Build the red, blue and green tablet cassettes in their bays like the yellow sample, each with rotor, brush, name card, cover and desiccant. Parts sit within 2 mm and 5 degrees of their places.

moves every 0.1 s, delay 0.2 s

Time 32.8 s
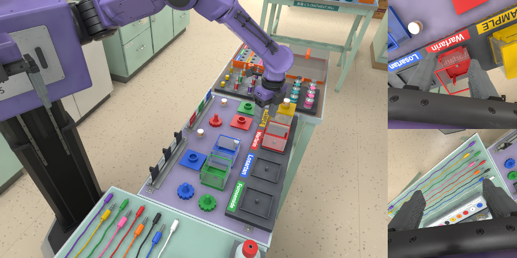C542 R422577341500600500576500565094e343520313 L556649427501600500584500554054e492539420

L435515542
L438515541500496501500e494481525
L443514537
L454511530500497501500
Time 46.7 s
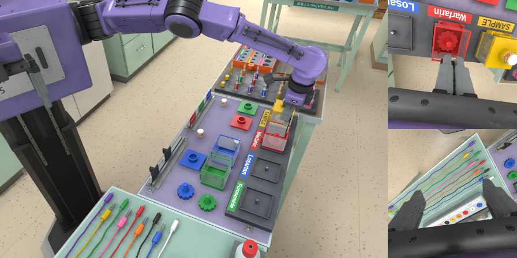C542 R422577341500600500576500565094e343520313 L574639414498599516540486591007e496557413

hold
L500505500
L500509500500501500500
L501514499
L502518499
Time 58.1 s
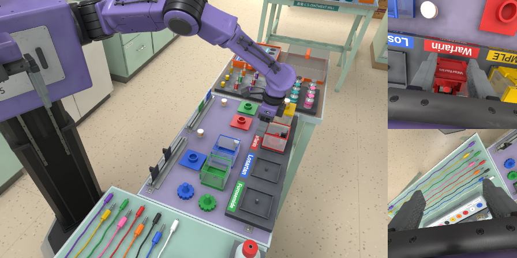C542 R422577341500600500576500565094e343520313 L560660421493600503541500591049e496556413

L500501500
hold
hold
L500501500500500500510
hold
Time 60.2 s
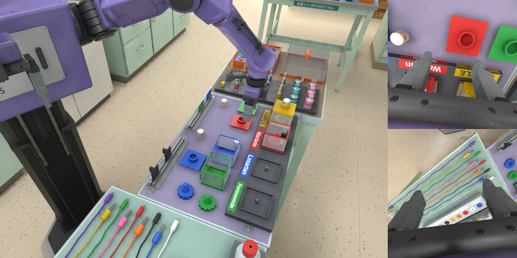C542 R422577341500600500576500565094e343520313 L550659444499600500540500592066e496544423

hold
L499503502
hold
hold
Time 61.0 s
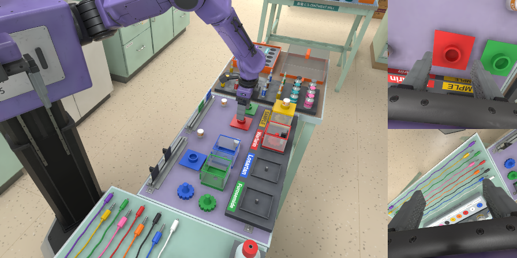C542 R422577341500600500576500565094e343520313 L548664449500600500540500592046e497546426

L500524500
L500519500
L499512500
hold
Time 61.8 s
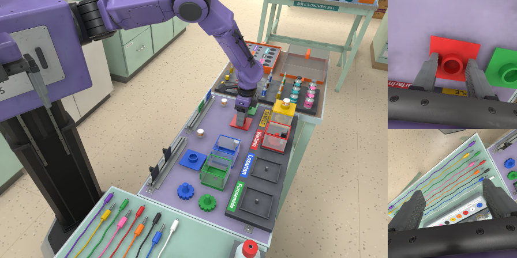C542 R422577341500600500576500565094e343520313 L548673449500600500540500592046e500553426

L500500500500500501460
L500500500500500500462
hold
L500496500
L500489500
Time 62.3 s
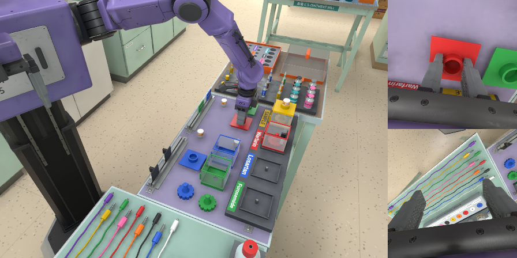C542 R422577341500600500576500565094e343520313 L548673449500600500540500592032e500553426

L501476498
L504461495
L509449488
L515442479e483472481
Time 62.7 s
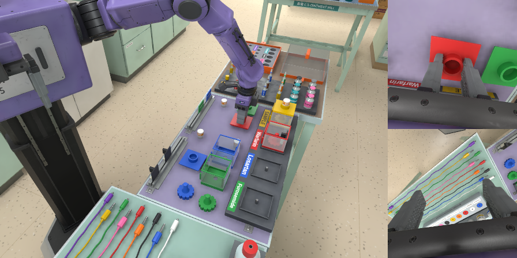C542 R422577341500600500576500565094e343520313 L548669449500600500540500592032e498549426

L524444468501500498500
L532452458502500497500
L538462449502501495500
L542471445502501495500
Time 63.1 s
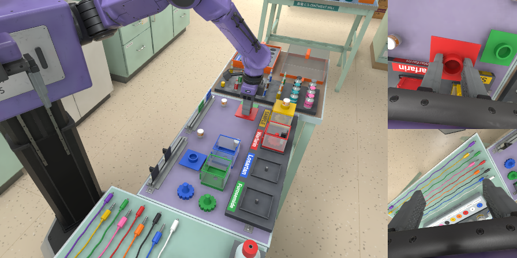C542 R422577341500600500576500565094e343520313 L552653443501600500540499592032e493541420

L543481443502501494500
L542489445502501495500
L535499453501500495500
L524508467
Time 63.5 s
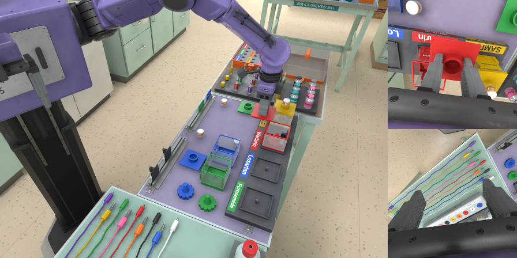C542 R422577341500600500576500565094e343520313 L565644427506600503541495591032e492545413

L514512480500500498500
hold
hold
hold
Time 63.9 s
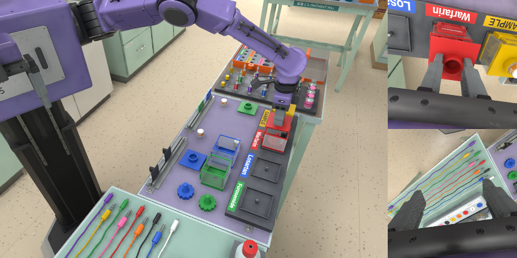C542 R422577341500600500576500565094e343520313 L572646417509600504541493591032e494551411

hold
hold
L500503500e498503497
L500506500500500499500
L500507500
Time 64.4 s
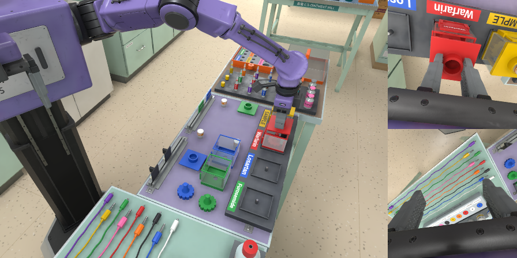C542 R422577341500600500576500565094e343520313 L572647416509599504541493591032e494552411

L499507500
L498505499
L497505499
L497504499
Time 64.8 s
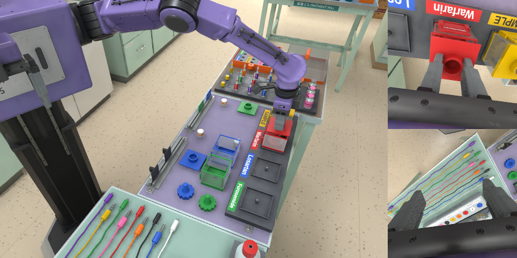C542 R422577341500600500576500565094e343520313 L572649416510599504541492591032e494553410

L498504499
L499505499498500503500
L501505500497500507500
L501505501496500509500
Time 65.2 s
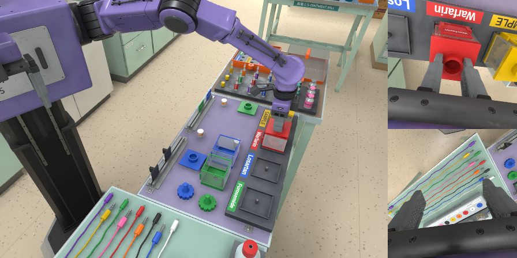C542 R422577341500600500576500565094e343520313 L572650416510599504541493591032e494554410

L501505501497500508500
L501504501498500505500
hold
hold
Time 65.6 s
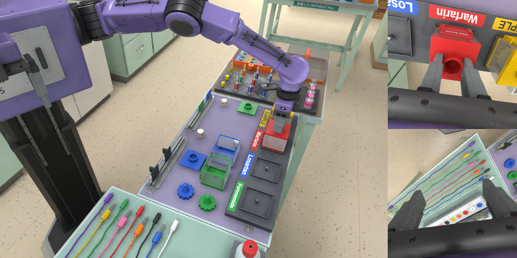C542 R422577341500600500576500565094e343520313 L572652416501600500541499591032e497557415

hold
hold
hold
L500501501500500500510
hold
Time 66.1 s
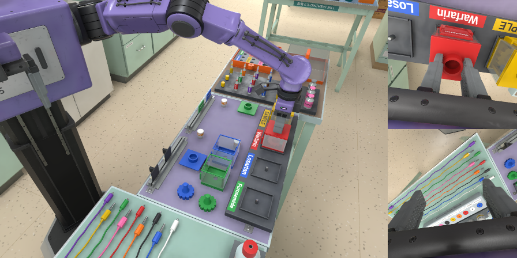C542 R422577341500600500576500565094e343520313 L572652416501600500541500591032e497558415

hold
L500500500
L500495500
L500488500
L497478505
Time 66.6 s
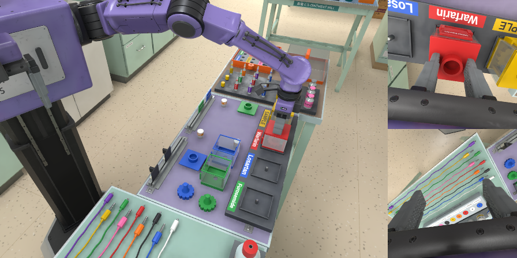C542 R422577341500600500576500565094e343520313 L572652416501600500541500591042e497558415

L491468513
L482469527500500500512
L472479542e488460505
L465495554e490466509
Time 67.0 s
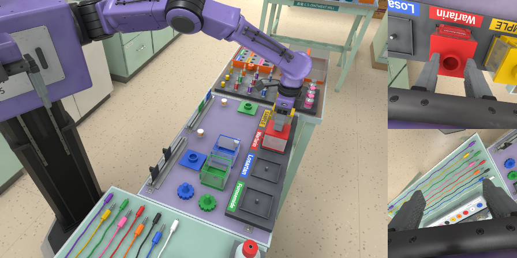C542 R422577341500600500576500565094e343520313 L571646418501600500541500591042e495551415

L461509561e495475513
L460518563e498481517
L460522563500499501500
L459524563
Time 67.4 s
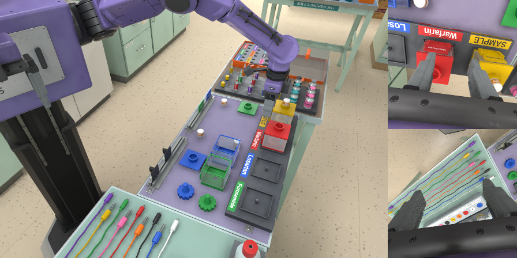C542 R422577341500600500576500565094e343520313 L562644433501600500541500591054e493542419

L459524562
L459524563
L459524562e506498534
L460523561
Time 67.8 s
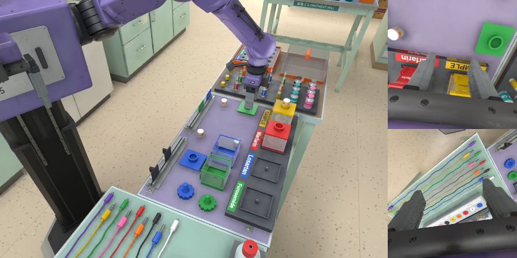C542 R422577341500600500576500565094e343520313 L550651452501600499541500591054e494538427

L462522558
L467519550
L474515539501500501500
L482510526
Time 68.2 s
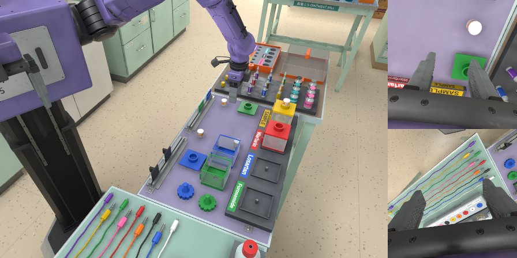C542 R422577341500600500576500565094e343520313 L539658470501600499541500591054e496538439

hold
hold
hold
hold
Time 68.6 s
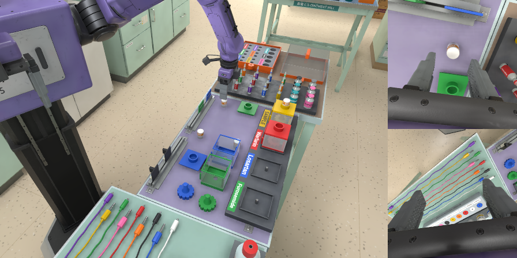C542 R422577341500600500576500565094e343520313 L533661478500600500541500591054e496539443

hold
L499507500500499500484
L499514500
L499523499
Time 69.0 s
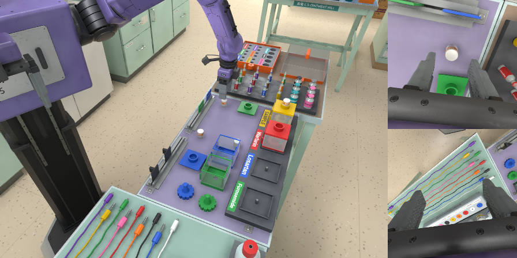C542 R422577341500600500576500565094e343520313 L533661478500600500541500591038e497539443

L500528500
L500526500
L500521500
L500512500
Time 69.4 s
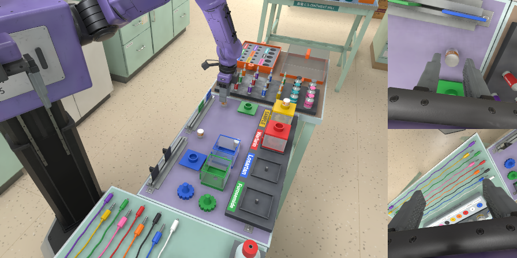C542 R422577341500600500576500565094e343520313 L533669478499600500540500592038e499544445

L499506500
hold
hold
hold
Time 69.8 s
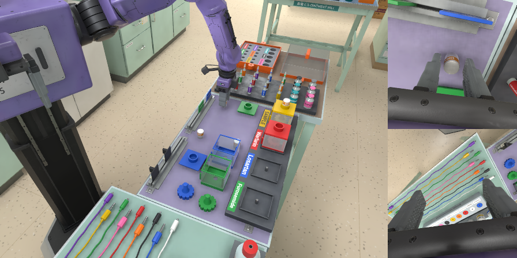C542 R422577341500600500576500565094e343520313 L533672478500600500540500592038e500546446

L500500500500500500462
hold
hold
hold
L500499499
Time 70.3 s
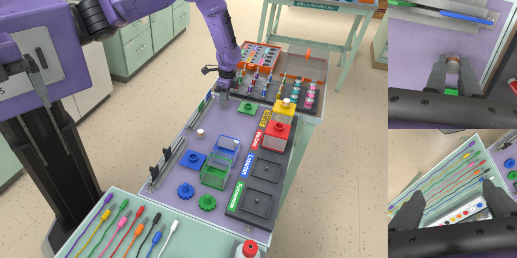C542 R422577341500600500576500565094e343520313 L533672478500600500540500592022e500546446

L501494497
L504487493
L512479482
L520473470e495488469
L528470457e494489460
L533469448e493492456
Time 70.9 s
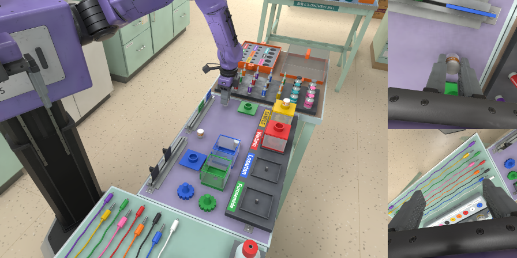C542 R422577341500600500576500565094e343520313 L535667474500600500540500592022e498543443

L536469442e492494457
L537470440e491496460
L537470440e491499464
L538470439e492501468
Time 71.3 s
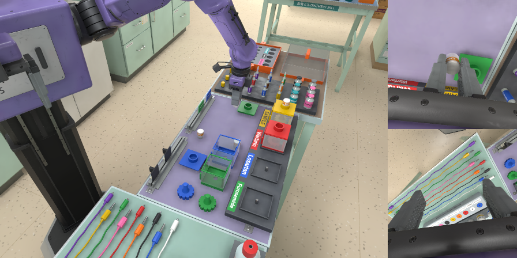C542 R422577341500600500576500565094e343520313 L545658458500600500540500592022e496541430

L538470439e493504472
L538469439e495507475
L538470439
L538471440
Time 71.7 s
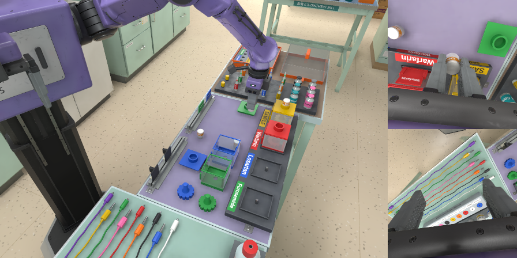C542 R422577341500600500576500565094e343520313 L557649441500600500540500592022e494542420

L537476442
L534483446
L526495459
L518505472
